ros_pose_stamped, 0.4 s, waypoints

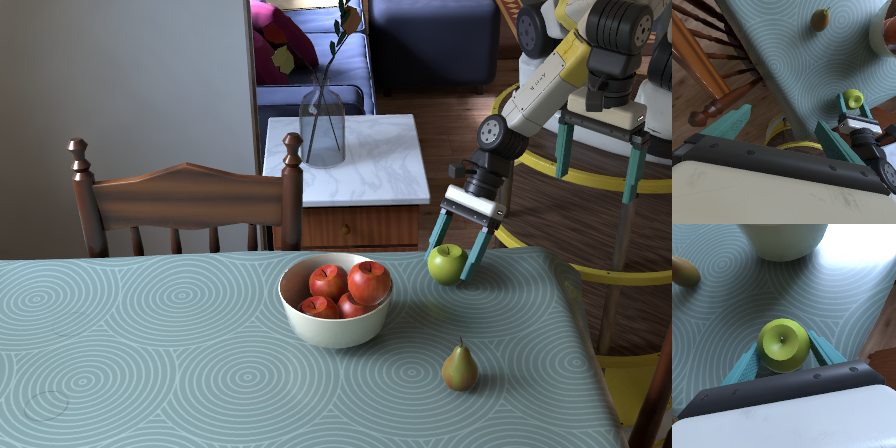R 595 -17 796, 56 0 -83, -1 -100 0, 77. L 562 236 1060, 0 0 -100, 0 -100 0, 110. Camera 1756 827 1783, -60 -59 -53, -69 72 -2
right_pose: {position: {x: 0.5953, y: -0.0175, z: 0.7956}, orientation: {x: 0.956, y: -0.004, z: 0.292, w: 0.001}}
right_gripper: {position: 0.0771}
left_pose: {position: {x: 0.5615, y: 0.2365, z: 1.0604}, orientation: {x: 1.000, y: 0.000, z: -0.001, w: 0.001}}
left_gripper: {position: 0.1100}

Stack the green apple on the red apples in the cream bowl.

right_pose: {position: {x: 0.6859, y: -0.0359, z: 0.9096}, orientation: {x: 0.966, y: -0.024, z: 0.259, w: -0.005}}
right_gripper: {position: 0.0714}
left_pose: {position: {x: 0.5616, y: 0.2361, z: 1.0604}, orientation: {x: 1.000, y: 0.000, z: 0.000, w: 0.000}}
